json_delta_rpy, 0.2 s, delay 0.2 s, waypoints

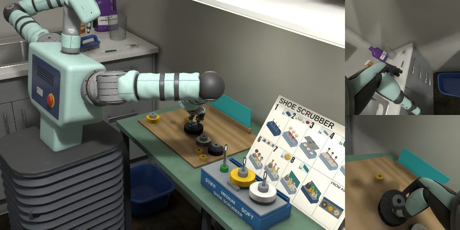R 501 -163 58, -1 29 -96, 100 4 0, 15, tips 13 18 104, 12 55 105, 6 37 59. L 380 451 343, 0 0 -100, -76 -64 0, 81, tips 13 10 103, 18 -89 104, 3 -90 105. Base. Camera -543 -1285 862, 57 69 -45, 78 -63 2

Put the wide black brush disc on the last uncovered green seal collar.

{"right": {"position": {"x": -26.5, "y": -54.9, "z": 68.9}, "rotation": {"roll": 0.2, "pitch": 0.5, "yaw": 0.0}, "grip": 0.00, "thumb": {"thumb_x": 1.9, "thumb_y": 20.7, "thumb_z": -5.7}, "index": {"index_x": 3.0, "index_y": -19.6, "index_z": -6.9}, "middle": {"middle_x": 0.0, "middle_y": 0.0, "middle_z": -2.7}}, "left": {"position": {"x": -0.3, "y": -0.1, "z": -0.2}, "rotation": {"roll": 0.2, "pitch": -0.1, "yaw": 0.0}}}
